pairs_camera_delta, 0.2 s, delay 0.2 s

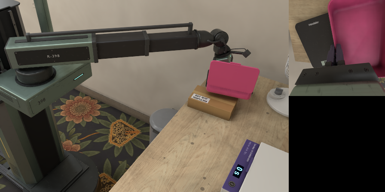R 385 -101 1253, 38 80 46, -34 59 -73, 3. Base. Camera 1656, 1 -78 -63

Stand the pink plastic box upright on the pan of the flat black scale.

position x=+45 y=-54 z=+67 rotation rx=-0.3 ry=-2.6 rz=-1.9 grip=-3 | base forward=+0 left=+0 turn_left=+0.0
